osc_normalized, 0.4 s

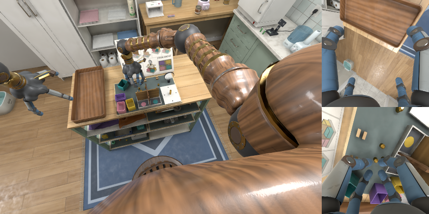R 728 -117 933, -22 -5 -97, -84 52 16, 29, tips 0 -25 179, 24 0 179, 0 24 179, -24 0 178. L 664 353 1161, 40 3 -91, -52 -81 -26, 195, tips 0 110 179, 110 0 179, 0 -110 179, -110 0 179. Camera 64 -24 1728, 44 -19 -88, -40 -91 0

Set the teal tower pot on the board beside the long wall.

[-0.055, -0.012, -0.195, 0.000, 0.000, 0.000, 0.73, 0.000, 0.018, 0.000, -0.017, -0.001, 0.004, 0.000, -0.014, 0.001, 0.015, -0.001, 0.005, 0.000, 0.000, 0.000, 0.000, 0.000, 0.000, -1.00, 0.000, 0.000, 0.000, 0.000, 0.000, 0.000, 0.000, 0.000, 0.000, 0.000, 0.000, 0.000]
